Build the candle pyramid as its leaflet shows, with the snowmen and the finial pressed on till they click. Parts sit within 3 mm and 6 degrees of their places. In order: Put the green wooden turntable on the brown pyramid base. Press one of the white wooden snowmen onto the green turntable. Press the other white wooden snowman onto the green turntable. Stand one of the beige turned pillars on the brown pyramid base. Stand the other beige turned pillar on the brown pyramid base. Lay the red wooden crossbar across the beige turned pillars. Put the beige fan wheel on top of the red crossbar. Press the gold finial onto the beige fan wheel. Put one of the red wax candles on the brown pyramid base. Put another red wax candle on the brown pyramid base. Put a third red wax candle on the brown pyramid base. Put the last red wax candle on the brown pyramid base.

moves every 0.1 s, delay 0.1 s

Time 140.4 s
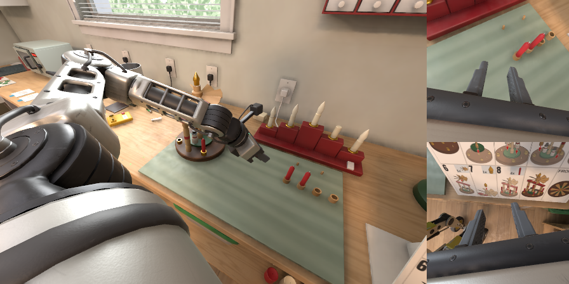C541 R618562222512587549597500477044e587540133 L540592341568571518525501403034e434532340 E549541

L518503488499519500500e516497506
L518502489500519500500
L516501491500517500500
L513500492500514500500e514500504
Re500499500 L508501495500509500500
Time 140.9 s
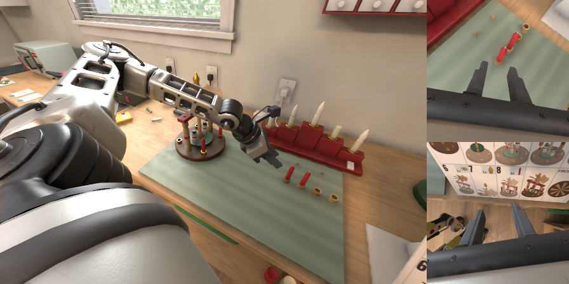C541 R618562222512587549597500477044e587540133 L550593335571571494492500400034e443528343 E549541

hold
L500499500
hold
hold
hold
L508508499
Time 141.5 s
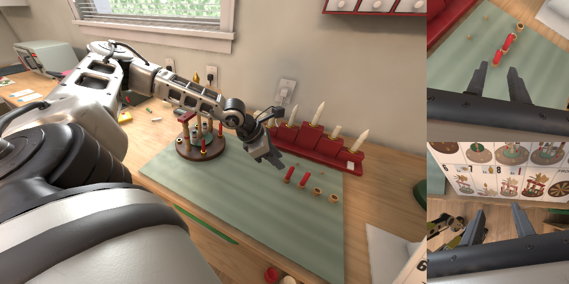C541 R618562222512587548597500477044e587540133 L551593334570571491487500401034e445528344 E549541

L517516498
L523522496
L523522496
L519519497
L514514498
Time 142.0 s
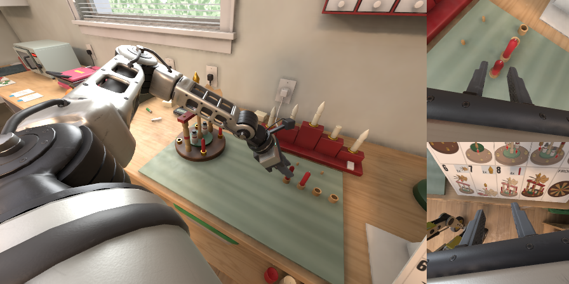C541 R618562222512587548597500477044e587540133 L560602333570571490487500401034e456531347 E549541

L508507499
hold
hold
L499500500500500500466
hold
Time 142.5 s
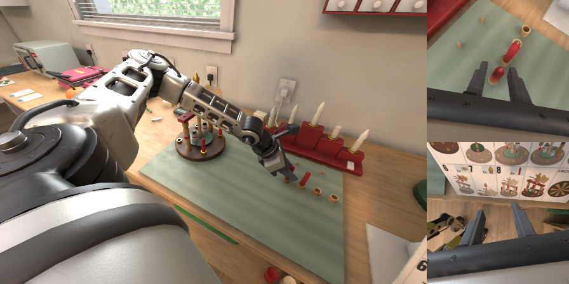C541 R618562222512587549597500477044e587540133 L563605332570571491487500401031e461533347 E549541

hold
hold
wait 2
L500487500
L497475501
L483475502500498500500
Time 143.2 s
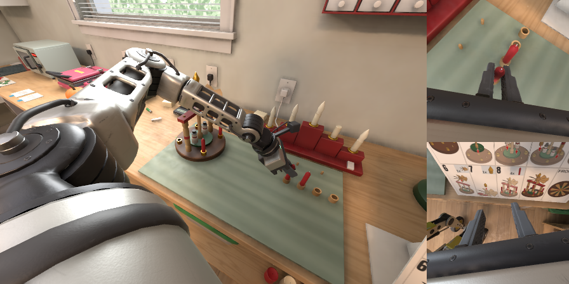C541 R618562222512587548597500477044e587540133 L563601332570571490487500401013e461532347 E549541

L466484504500496500500
L454491506500495500500
L450495506500495501500
L448497506500494501500
L448497506500494501500
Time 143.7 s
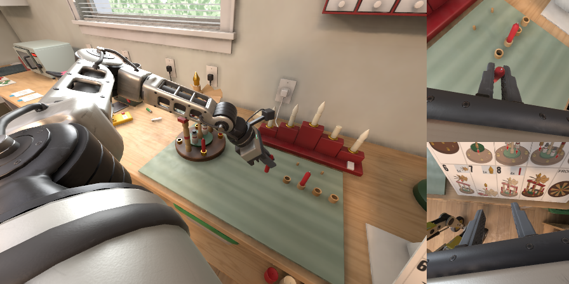C541 R618562222512587549597500477044e587540133 L543595335570571496495500400013e439531342 E549541

L447498506500494501500
L447498506500495501500
L447498507500495501500e451516452
L447498507499494501500e456518447
L448497506499494501500
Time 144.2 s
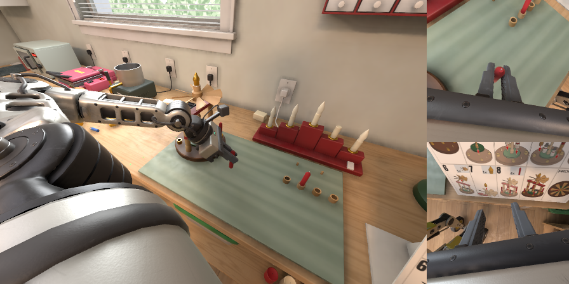C541 R618562222512587549597500477044e587540133 L514593338570572504506500400013e410538322 E549541

L447497507500494501500
L447498507500495501500
L446498507500495501500e482507446
L447497508500494501500e487507449
L449497511500495501500e493505460
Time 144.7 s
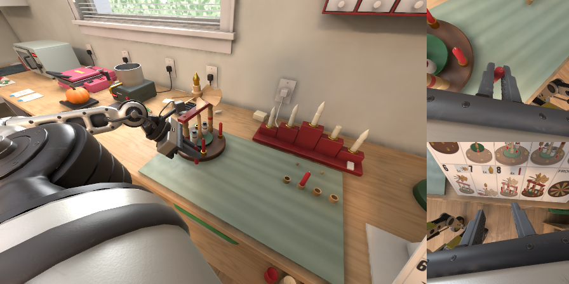C541 R618562222512587549597500477044e587540133 L486591341568572511516500401013e395544292 E549541

L459497525500499501500e498504487
L471496539500503499500e504506515
L481496548500505499500e507506532
L486496550500506499500e510503539
L493497549501507499500
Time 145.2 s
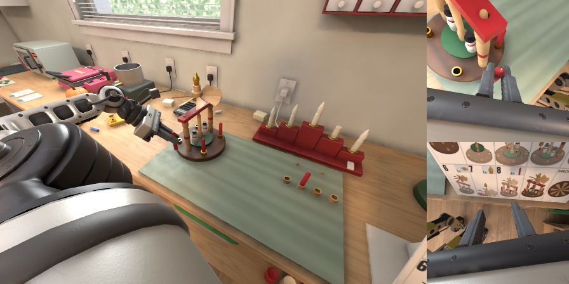C541 R618562222512587549597500477044e587540133 L469589358569572509514500401013e394547289 E549541

L500498547501507499500
L509501543500507500500
L518502539500507500500
L522503537501507500500
L522503537501507500500
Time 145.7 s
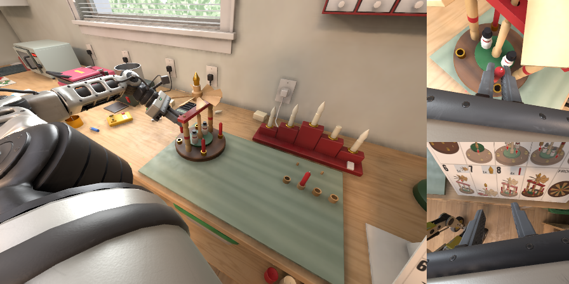C541 R618562222512587549597500477044e587540133 L474589383571571499498500400013e407542318 E549541

L522502537501507500500
L521503536500506500500
L517507529500505500500
Re499500500 L513511521501504500500e535498522
L507508511
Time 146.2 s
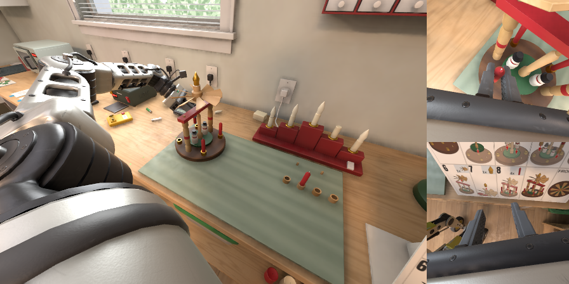C541 R618562222512587549597500477044e587540133 L483592399570571491488500401013e425533335 E549541

hold
hold
L499500500
L499501500
L499504500
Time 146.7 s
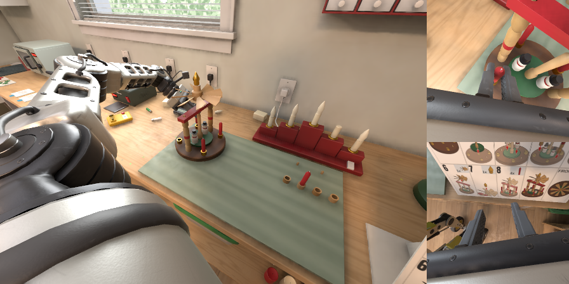C541 R618562222512587549597500477044e587539133 L484593401570571491487501401013e430533338 E549541

L499507500
L500509500
L500510500
L500512500
L500514500
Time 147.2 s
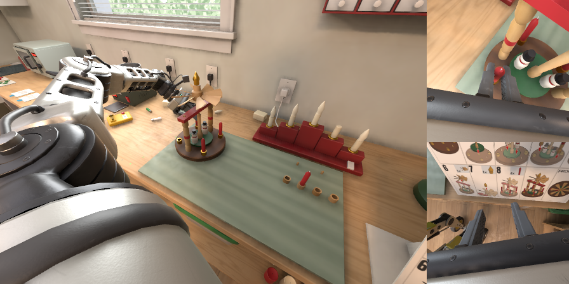C541 R618562222512587549597500477044e587539133 L484597401570571491487501401013e431534339 E549541

L500510500
hold
hold
hold
L499502500499500500521
hold
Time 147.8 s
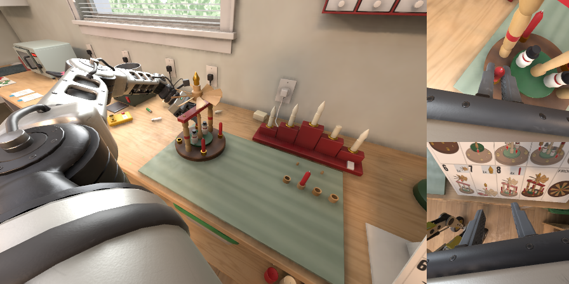C541 R618562223512587549597500477044e587539133 L484600401570570491487501401013e432535339 E549541

L500501500500500501500
hold
L497492501
L490481503500499500500
L483468504500498501500
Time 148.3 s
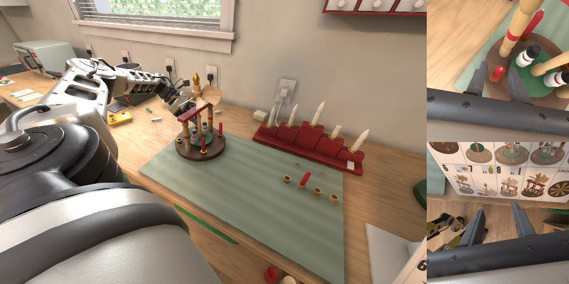C541 R618562222512587549597500477044e587539133 L484599401570571491487500401034e432535339 E549541

L478458505500498501500
L476454506500498501500
L475453507500498501500
L477452506500498501500
L481451505500498501500
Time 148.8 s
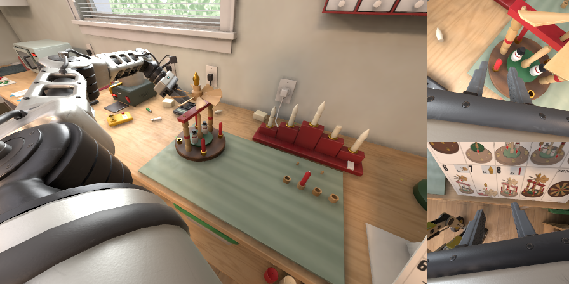C541 R618562222512587549597500477044e587539133 L473578404569572494491500400034e426532336 E549541

L497456499500500500500
L522464491499503499500
L540471485499505499500
L547475483500505498500
L548478483500503498500
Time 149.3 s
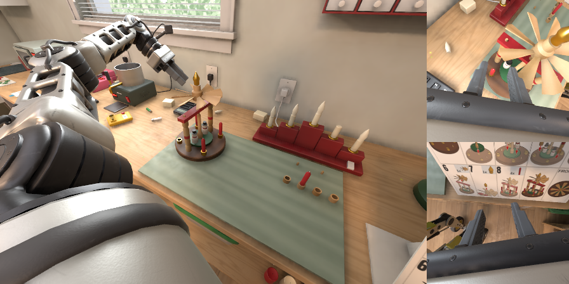C541 R618562222512587548597500477044e587539133 L476556401569572492489500401034e426529336 E549541

L549482483e504493501
L550485482500500499500e505493503
L549486481e507493504
L545493479e506495503
L540501476500500499500
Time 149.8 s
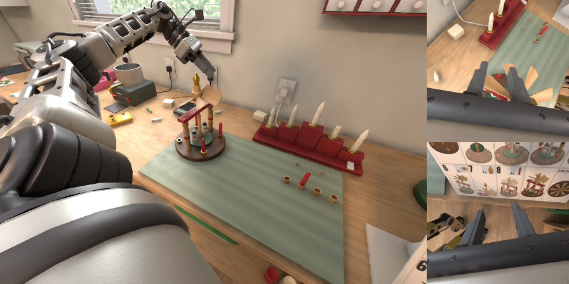C541 R618562222512587548597500477044e587539133 L502548392570571491487500401034e428526337 E549541

L534511473
L528518471
L525522470
L524523470
L524523470
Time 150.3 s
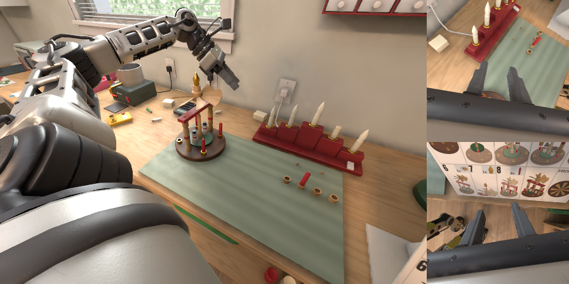C541 R618562222512587548597500477044e587539133 L520553378570570491487500401034e428527336 E549541

L524523470
L524523470
L524523470
L524523470e509496504
L524523469
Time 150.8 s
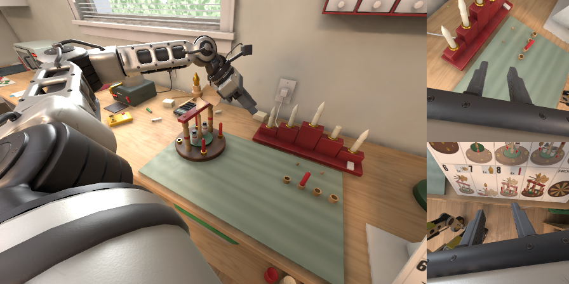C541 R618562222512587548597500477044e587540133 L535567360571570491487500401034e430528338 E549541

L525521470
L524523470
L524523470
L524523469
L525522470
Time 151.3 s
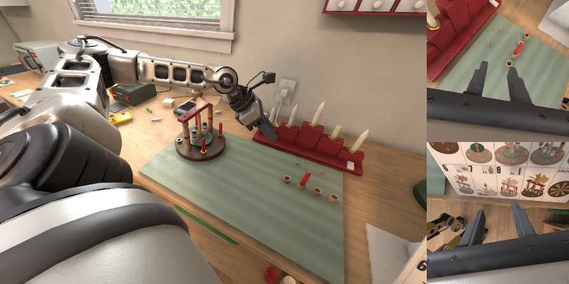C541 R618562222512587548597500477044e587539133 L546578346571570491487500401034e437526341 E549541

L525523470500500501500
L523521472
L520518474
L514513482
L506506492
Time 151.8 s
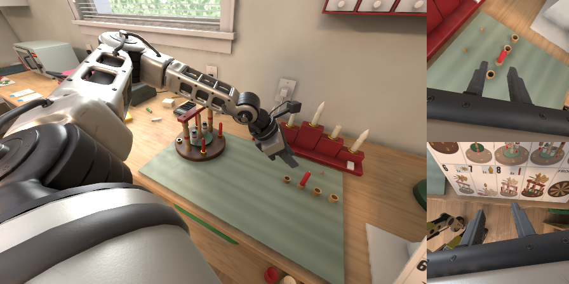C541 R618562222512587548597500477044e587539133 L559589331570571491486500401034e454525346 E549541

hold
hold
L500500500
hold
hold
L508508500
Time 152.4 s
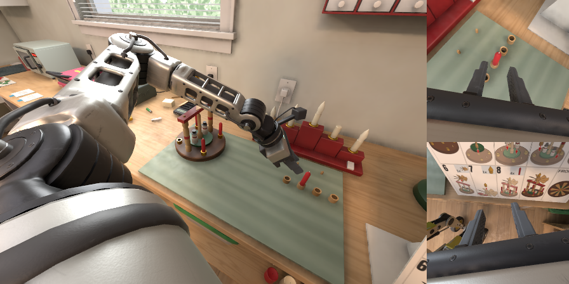C541 R618562222512587549597500477044e587539133 L561591328570571491487500401034e456525346 E549541

L517516498
L523522497
L524523497
L520519497
L514514498
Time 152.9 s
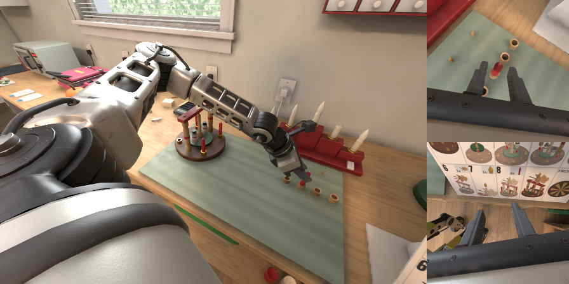C541 R618562222512587548597500477044e587539133 L570600327570571490486500401034e467529347 E549541

L507507499
L502502500
hold
L500500501500500500466
L500500500
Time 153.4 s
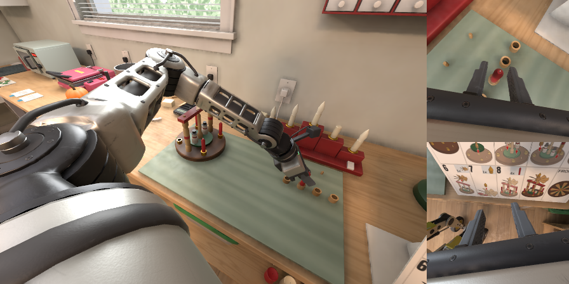C541 R618562222512587549597500477044e587539133 L573603327570571491487500401034e472532347 E549541

hold
hold
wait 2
L500486500
L497472500
L485469500
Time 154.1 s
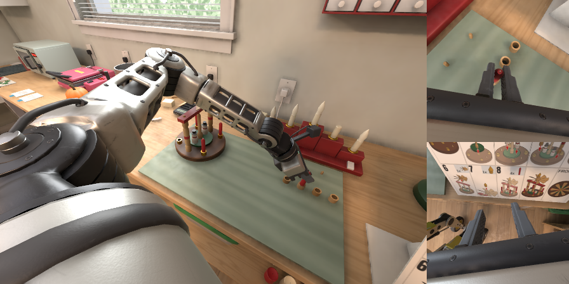C541 R618562222512587548597500477044e587539132 L573601327570571490487500401012e471531347 E549541

L470476501e466487499
L456486502e451493497
L447494502e444502492
L444498501e436510487
L444498501500500500500e435516480
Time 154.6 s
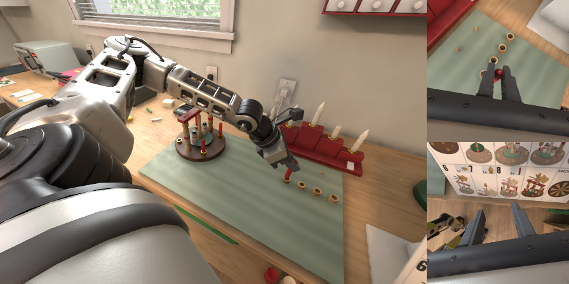C541 R618562222512587549597500477044e587539133 L556590328570571491487500401012e451526345 E549541

L444499502
L444500501
L444499501
L444498501
L444499501e449521442
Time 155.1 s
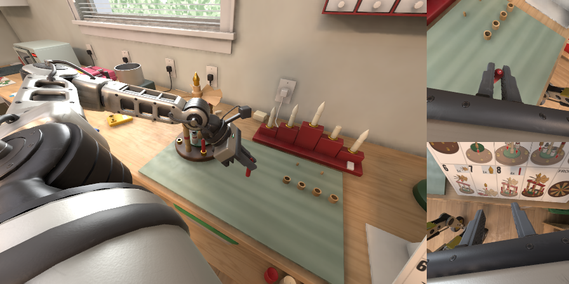C541 R618562222512587549597500477044e587540132 L526589328570571491487500401012e417536329 E549541

L444499502e458522438
L444499504
L444499507
L447499516e485510455
L452498527e493508473
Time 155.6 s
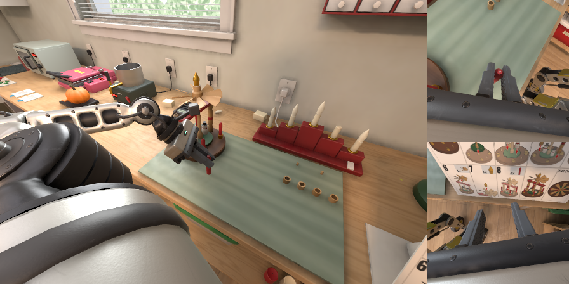C541 R618562222512587549597500477044e587539133 L497588329570570491487501401012e396545297 E549541

L458498538e499504494
L464498545e503501510
L467498547e505502517
L468497548e507499522
L469497548e508497524
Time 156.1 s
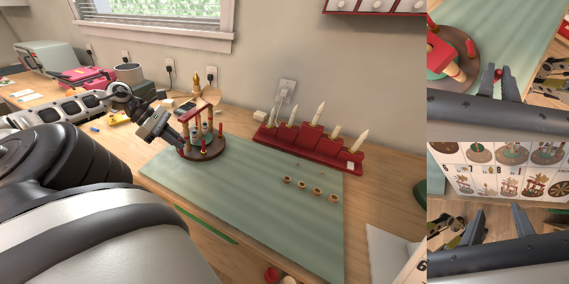C541 R618562222512587549597500477044e587539133 L475587348570570490487500401012e396548294 E549541

L470497548e510495527
L472498548e512493529
L478497544e514492531
L501499528
L522502511
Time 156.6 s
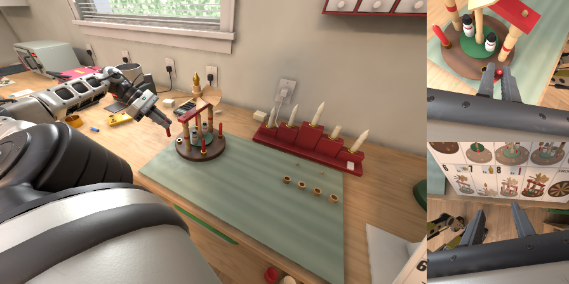C541 R618562222512587549597500477044e587540132 L460585373571570490486500401012e401545308 E549541

L525510501
L515518499
L506515500
L501506500
hold
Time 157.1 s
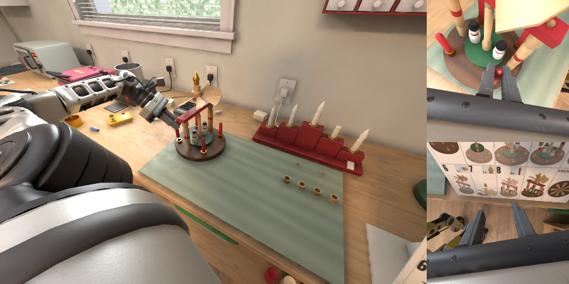C541 R618562222512587549597500477044e587539133 L468590375570571491487500401012e404543313 E549541

hold
L501503500
L501507499
L501508499
L501507500
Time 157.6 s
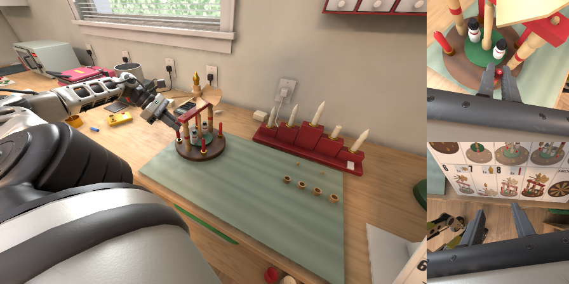C541 R618562222512587549597500477044e587539133 L468592375570571491487500401012e404543313 E549541

L500507500
L500509500
L500511500
L500512500
L500507500
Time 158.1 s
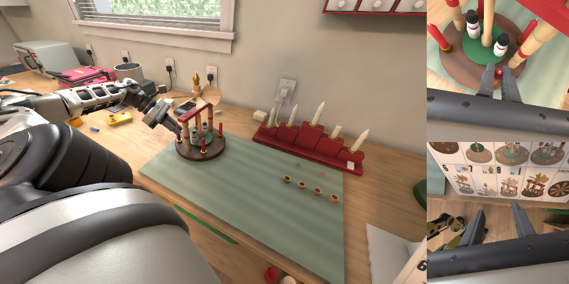C541 R618562222512587549597500477044e587539133 L469596375570571491487501401012e404543314 E549541

hold
hold
L500502500500500500521
hold
hold
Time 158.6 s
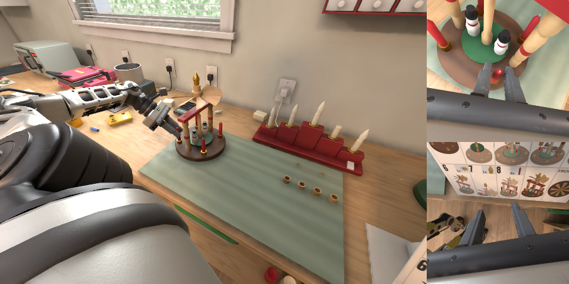C541 R618562222512587549597500477044e587539133 L468598375570571491487500401033e405543314 E549541

hold
L497499500
L486495502e498504496
L472492504e496505492
L460488505e496503494
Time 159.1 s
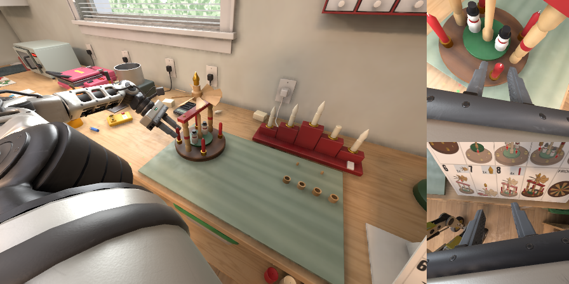C541 R618562222512587549597500477044e587539133 L465597376570571491487500401033e404544314 E549541

L454486506e497501496
L457487506
L467490505
L481495502
L494498501
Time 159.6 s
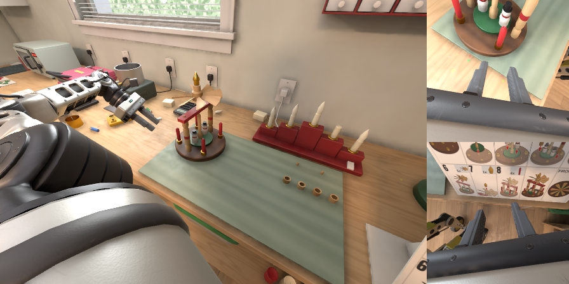C541 R618562222512587549597500477044e587539133 L444591378570570491487501401033e403545311 E549541

hold
hold
hold
hold
hold
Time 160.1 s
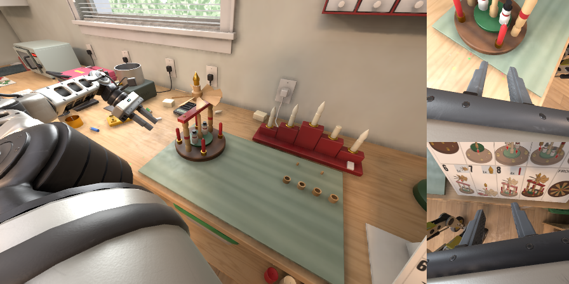C541 R618562222512587549597500477044e587539133 L444591378570571491487500401033e403544312 E549541

hold
hold
hold
hold
hold
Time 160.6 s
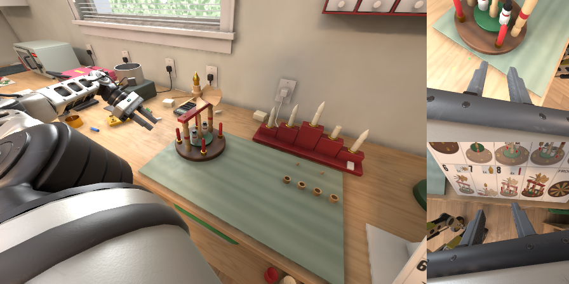C541 R618562222512587549597500477044e587539133 L444591378570571491487500401033e403544312 E549541

done
